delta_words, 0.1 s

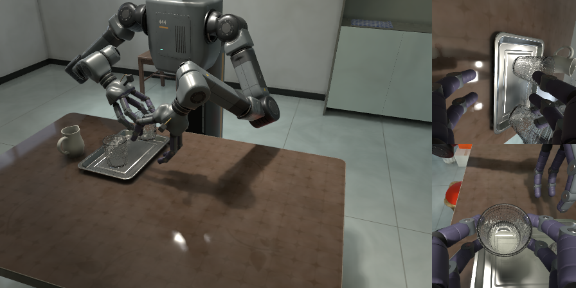R -250 600 1223, 68 67 -29, -35 -4 -94, 66, tips 22 -42 175, 22 43 176, -22 42 176, -22 -41 175. L -205 616 1065, -57 81 13, -77 -58 27, 94, tips 22 57 175, 22 -57 176, -22 -57 176, -22 56 176. Camera 712, 1 49 87, 100 -2 0

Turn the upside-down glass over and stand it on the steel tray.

R right 2 down 12 away 2 tipaway 0 close 14t500520495i500467491m500468491r500532492 L right 10 down 22 away 11 tipaway 1 cw 2 tipright 5 open 1t500500500i500499500m500500500r500501500
